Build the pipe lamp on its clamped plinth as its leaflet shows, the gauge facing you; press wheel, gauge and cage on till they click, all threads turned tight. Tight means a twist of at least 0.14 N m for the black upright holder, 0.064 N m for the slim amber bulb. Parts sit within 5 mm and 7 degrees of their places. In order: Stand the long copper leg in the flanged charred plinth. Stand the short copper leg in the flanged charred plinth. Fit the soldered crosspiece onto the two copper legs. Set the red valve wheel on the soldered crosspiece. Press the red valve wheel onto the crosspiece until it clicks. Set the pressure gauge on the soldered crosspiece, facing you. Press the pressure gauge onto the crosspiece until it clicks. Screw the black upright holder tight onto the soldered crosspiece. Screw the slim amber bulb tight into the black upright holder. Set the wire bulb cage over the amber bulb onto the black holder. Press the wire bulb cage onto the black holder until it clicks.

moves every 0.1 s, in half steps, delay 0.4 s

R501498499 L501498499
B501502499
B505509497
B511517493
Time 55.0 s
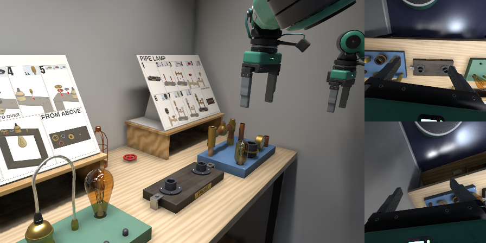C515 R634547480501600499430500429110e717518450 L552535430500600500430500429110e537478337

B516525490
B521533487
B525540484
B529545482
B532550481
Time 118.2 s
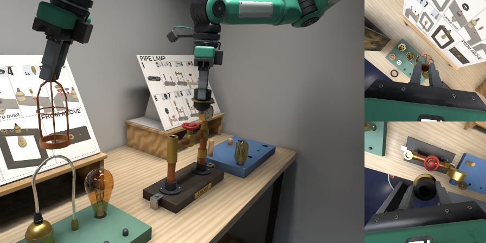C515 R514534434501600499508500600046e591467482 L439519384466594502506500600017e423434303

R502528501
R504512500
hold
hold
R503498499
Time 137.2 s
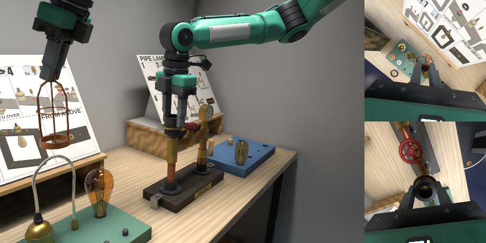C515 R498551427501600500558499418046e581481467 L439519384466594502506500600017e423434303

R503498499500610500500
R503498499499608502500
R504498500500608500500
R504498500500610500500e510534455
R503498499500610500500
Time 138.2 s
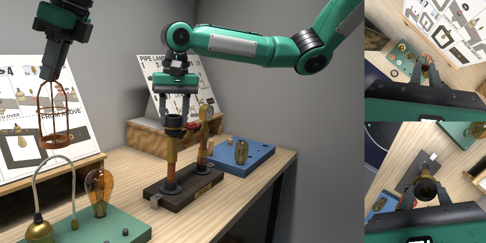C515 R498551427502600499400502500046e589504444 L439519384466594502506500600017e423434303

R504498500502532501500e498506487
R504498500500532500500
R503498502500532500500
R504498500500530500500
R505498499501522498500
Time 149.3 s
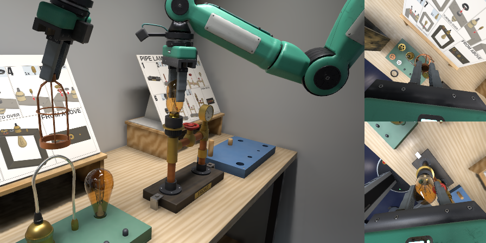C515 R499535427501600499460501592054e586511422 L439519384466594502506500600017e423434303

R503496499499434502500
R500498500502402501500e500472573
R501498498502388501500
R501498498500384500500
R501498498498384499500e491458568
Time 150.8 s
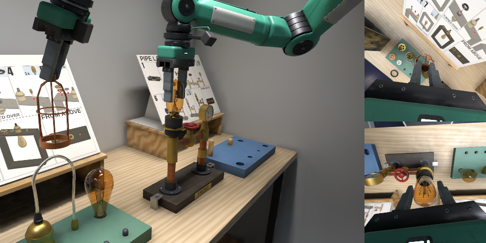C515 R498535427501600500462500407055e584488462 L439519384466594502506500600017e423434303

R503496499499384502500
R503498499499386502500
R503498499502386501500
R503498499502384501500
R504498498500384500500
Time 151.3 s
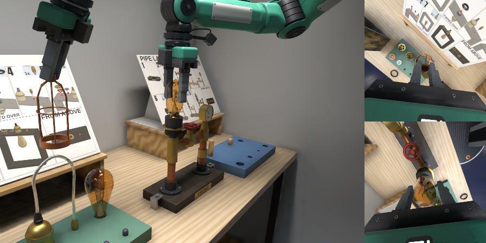C515 R498535427500600499573499432055e580474472 L439519384466594502506500600017e423434303

R504498498500386500500
R503498499500386500500
R503498499500384500500
R503498499499384502500
R503498499499386502500
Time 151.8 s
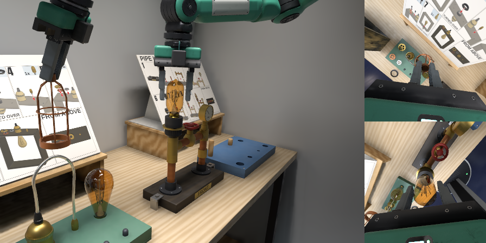C515 R499535426501600500594500534055e575464476 L439519384466594502506500600017e423434303

R504498500502390501500
R504496500502428501500
R503498499500474500500
R503498499
hold
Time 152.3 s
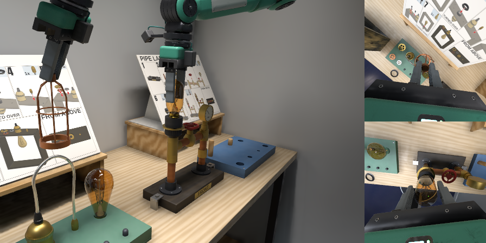C515 R499535427500600500514500599055e572455478 L439519384466594502506500600017e423434303

R503498499500500500486
hold
R503498499499504502500
R504498498499516502500
R504498498500532500500
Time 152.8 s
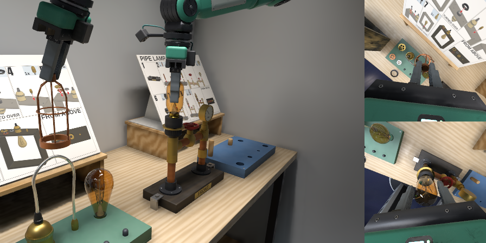C515 R498535427501600500502500600048e571454478 L439519384466594502506500600017e423434303

R501498498500564500495
R503498499500596500500
R504498498498612499500e511530493
R503498499500616500500
R503498499500616500500
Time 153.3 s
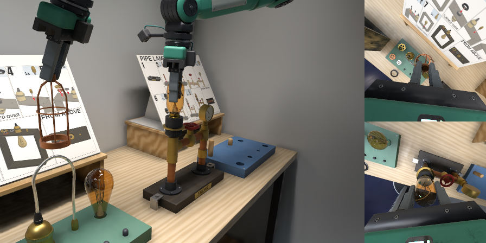C515 R499535427500600500521500598044e572455478 L439519384466594502506500600017e423434303

R504498498498614499500
R504498498498614499500
R504500498500616500500
R504500498500616500500
R504498498498614499500e511538481
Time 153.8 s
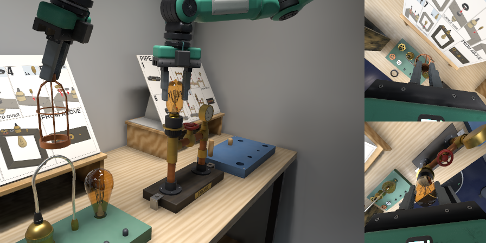C515 R498535427500600500598500519043e576466475 L439519384466594502506500600017e423434303

R503498499498614499500
R501500498497616501500
R502500497497616501500
R504498498498614499500
R504498498497614501500
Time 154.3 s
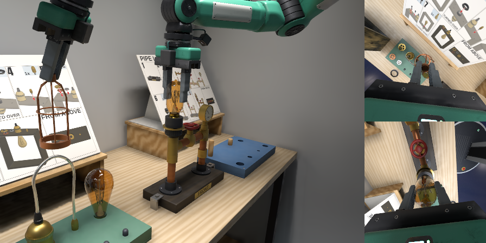C515 R499535427501600500562500421043e580477470 L439519384466594502506500600017e423434303

R503500499499616502500e510542462
R503498499499616502500
R503498499497614501500
R504500498497614501500
R503500499499616502500e506540446
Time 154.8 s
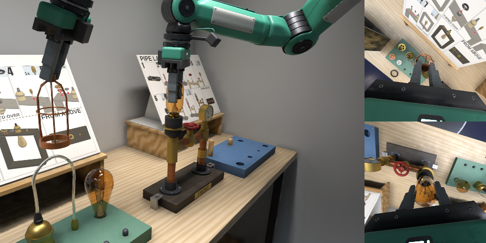C515 R499536427501600500458500409043e584490461 L439519384466594502506500600017e423434303

R503498499499616502500
R503498499499614502500
R503500499499614502500e500534436
R503500499499616502500
R503500499500616500500
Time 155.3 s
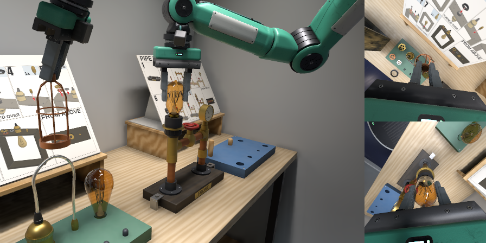C515 R498536427501600500400501496043e587502446 L439519384466594502506500600017e423434303

R504500500500610500500e492522429
R504500500500570500500
R503500499500526500500
hold
R504498500
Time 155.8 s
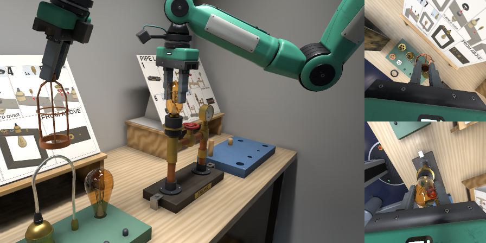C515 R498536427501600500442501581043e587509430 L439519384466594502506500600017e423434303

R504498500500498500511
hold
hold
R503498499500486500500
R503498499500468500500
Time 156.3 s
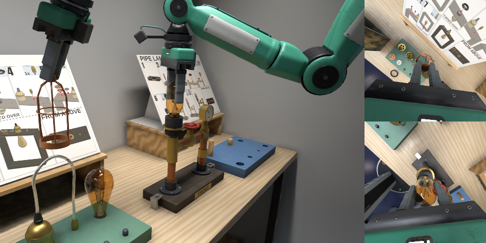C515 R498536427501600499460501592043e586511424 L439519384466594502506500600017e423434303

R501498498499434502500e503484548
R501498498499402502500
R503498499502388501500
R504498498500384500500e499466575
R504498498500384500500
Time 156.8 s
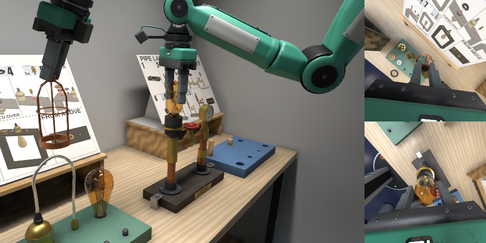C515 R498536427501600499437501578054e587509430 L439519384466594502506500600017e423434303

R503498499500386500500
R503496499499386502500
R503498499498386499500e490454559
R503498499500384500500
R503498499500384500500
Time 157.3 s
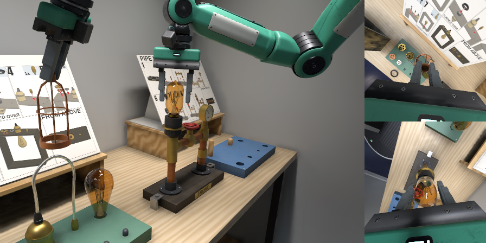C515 R498536427500600500402501480054e587500449 L439519384466594502506500600017e423434303

R503498499500384500500
R504498500500386500500
R505498499500386500500
R504496498500386500500e483450534
R501496498500386500500
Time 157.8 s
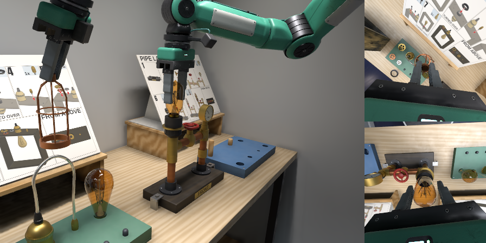C515 R498536427500600500463500407054e585490460 L439519384466594502506500600017e423434303

R503498499500384500500
R503498499500384500500
R503498499500386500500
R504498498500384500500
R504498498499384502500
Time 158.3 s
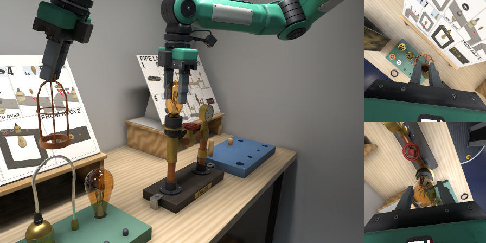C515 R499536427500600500565500424054e581478470 L439519384466594502506500600017e423434303

R503498499499386502500
R503498499502386501500e481456512
R503498499502384501500
R503498499500384500500
R503498499500386500500
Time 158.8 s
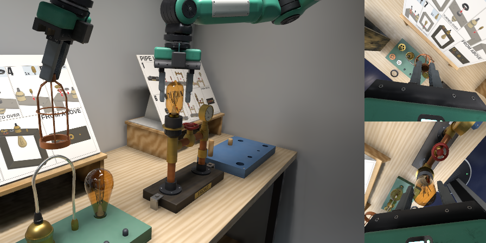C515 R498536427500600499597500524054e577467475 L439519384466594502506500600017e423434303

R503496499500390500500
R503496499500428500500
R503498499499474502500
hold
hold
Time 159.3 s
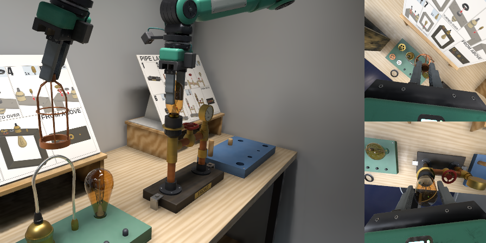C515 R498536427501600500524500597054e572456478 L439519384466594502506500600017e423434303

R504498500500502500486
R503498499500504500500
R504498498500516500500
R504498498500534500500
R503498499500568500495
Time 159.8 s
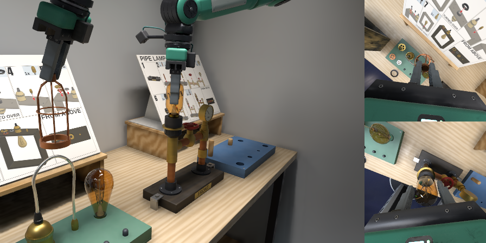C515 R499536427500600499503501600044e571454478 L439519384466594502506500600017e423434303

R503498499500598500500
R503498499500612500500e509532492
R503498499498616499500
R503498499498616499500
R504498498500616500500
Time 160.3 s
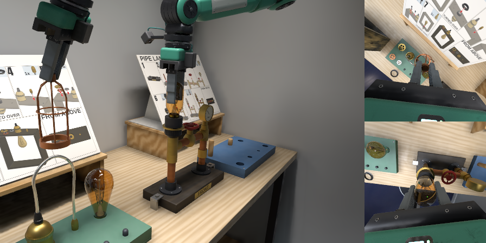C515 R499536427500600499541500591044e573456478 L439519384466594502506500600017e423434303

R504498498500616500500e511534485
R503498499498614499500
R503498499498614499500
R504498498498616499500
R504500498498616499500
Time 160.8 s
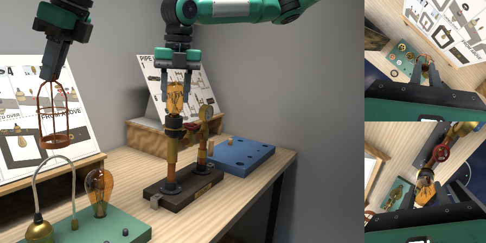C515 R499536427500600500600500494044e577468475 L439519384466594502506500600017e423434303

R503500499497616501500
R504498498497616501500e512540475
R504498498498616499500
R503500499497614501500
R503500499497614501500
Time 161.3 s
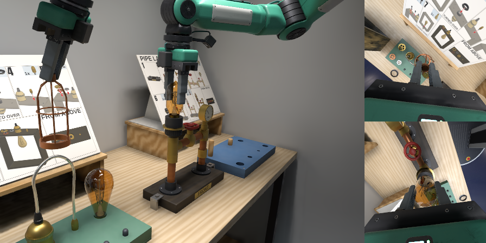C515 R498536427500600500550500414044e581478470 L439519384466594502506500600017e423434303

R504500498497616501500
R504498498499616502500
R503498499499614502500e507540451
R503498499497614501500
R503500499497616501500
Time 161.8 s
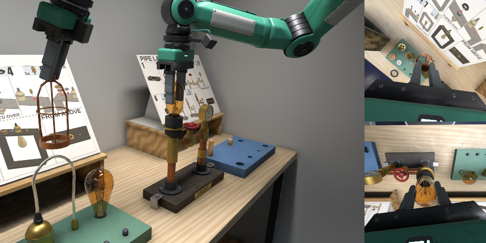C515 R499537427501600500437501423044e585492458 L439519384466594502506500600017e423434303

R504500498499610502500e503534442
R503498499500580500500
R503498499500548500500
R503498499500534500500
R503498499499532502500
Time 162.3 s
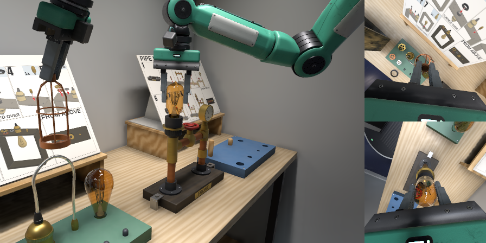C515 R499537427501600500402501519044e587503443 L439519384466594502506500600017e423434303

R503498499500532500500
R503498499500532500500
R504498498500524500500
R503498499500490500500
hold
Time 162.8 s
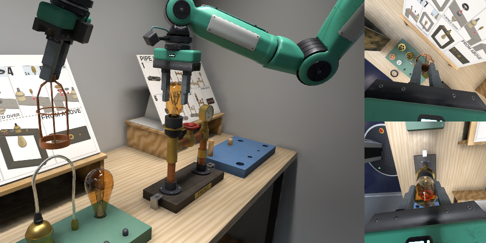C515 R499537427501600499414501552044e587506437 L439519384466594502506500600017e423434303

hold
hold
hold
R503498499500500500540
R503496499500500500540
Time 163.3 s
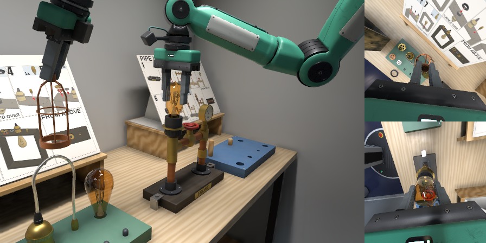C515 R498537427501600499417501556044e587507435 L439519384466594502506500600017e423434303

R503486499502500501540
R504474500502500501524
R507460504
R512456511 L504496500
R528466532e513488537 L514492508
R546484556e539480573 L527484518
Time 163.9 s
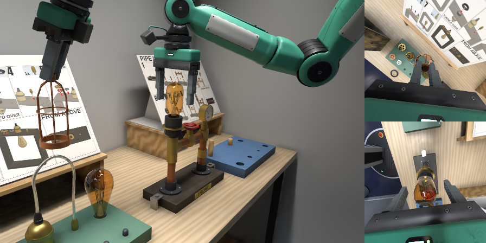C515 R498536427501600500417501556092e587507435 L439519384466594502506500600017e423434303

R560496580e561464606 L547470534
R570502595e577446624 L569458549
R576504601e585446606 L587448561
R577508599e586464567 L596442566
R574508597e582478542 L599440568
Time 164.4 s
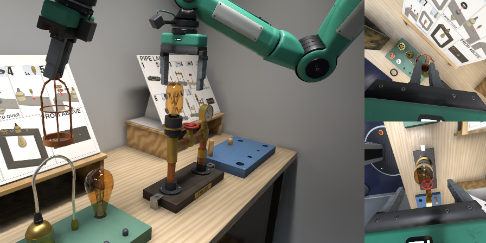C515 R505527436501600500417500556100e594502451 L442517386466594502506500600017e422436308

R573508594e578480533 L599440568500502500500
R569508590 L598440570e515494656
R564508582 L600442571e520450663
R551506568 L597446569e531410660
R542504552 L589450562e542398641
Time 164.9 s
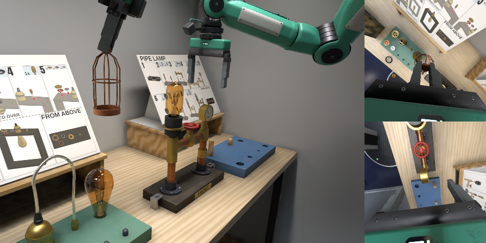C515 R525530463501600500417501556100e618492469 L466502404466594502506500600017e420443341

R528502532 L573462549e544414608
R516500516 L555476536e538454575
R507498504500498500500e501498503 L532494521e524494539
Re498496499 L512508507
L501510498
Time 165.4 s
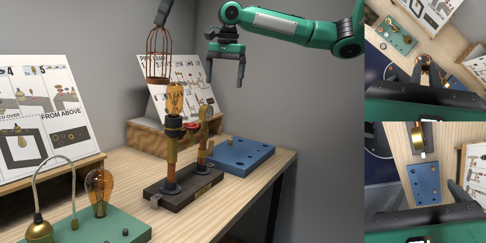C515 R538532482501600499417501556100e629488473 L489489422465594502507500600017e427427376

L499504497
hold
hold
L501504498
L501512498
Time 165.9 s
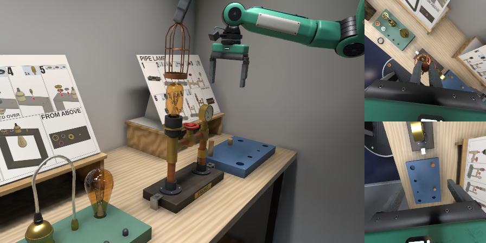C515 R540532484501600499417501556100e631487473 L497488427466594502506500600017e433422387

L502522497
L502530497
L501540498
L501548498
L502554497
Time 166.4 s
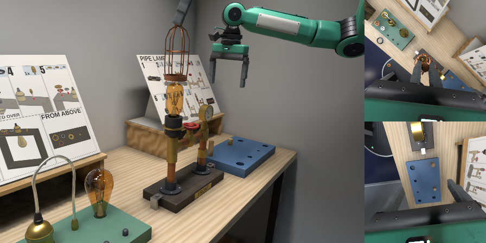C515 R540532484501600499417501556100e631488473 L497489428466594502507500600017e433423387

L501552498
L501546498
L501538498
L502528497
L502518497
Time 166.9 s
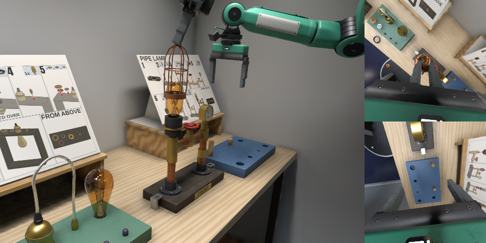C515 R540532484501600499417501556100e631487473 L497503427466594502506500600017e434433387

hold
hold
hold
hold
hold
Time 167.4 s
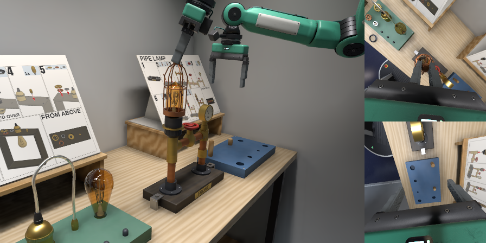C515 R540532484501600499417501556100e631487473 L497512427466594502507500600017e435437387

L499498497
hold
L499498497
hold
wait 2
L505502499
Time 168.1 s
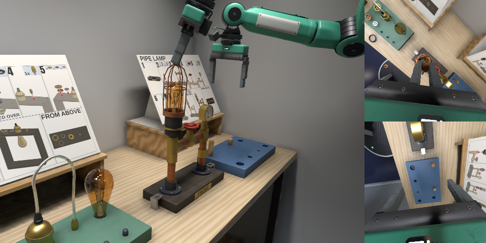C515 R540532484501600499417501556100e631487473 L497512427466594502507500600017e435437387

L507504499
L504506500
L503506499
L501508498
L500512496
L499498497
L499498497
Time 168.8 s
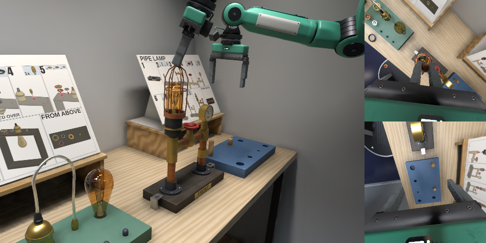C515 R540532484501600499417501556100e631487473 L498513428466594502507500600017e436438388

hold
hold
hold
hold
L500496496
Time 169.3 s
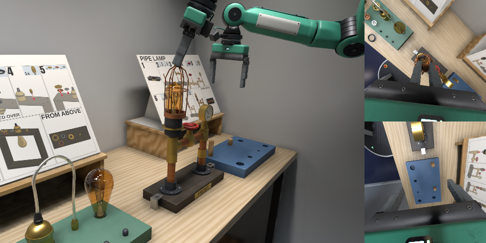C515 R540532484501600499417501556100e631488473 L498513428466594502507500600017e435438388

L500494496
L501494498
hold
hold
hold
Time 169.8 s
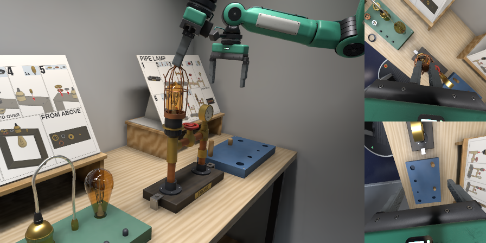C515 R540532484501600499417501556100e631487473 L498513428466594502507500600017e435437388

hold
L499502497
L499504497
L499504497
L502506497
L502510497
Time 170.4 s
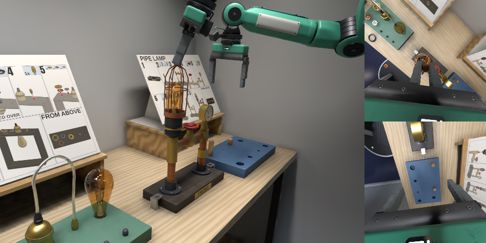C515 R540532484501600499417501556100e631487473 L498512428466594502507500600017e435437388

L501498498
hold
hold
hold
L500498496
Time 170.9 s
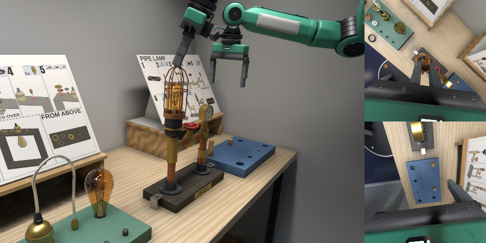C515 R540532484500600499417501556100e631487473 L498513428465594502507500600017e436438388

hold
hold
hold
L501496498
hold
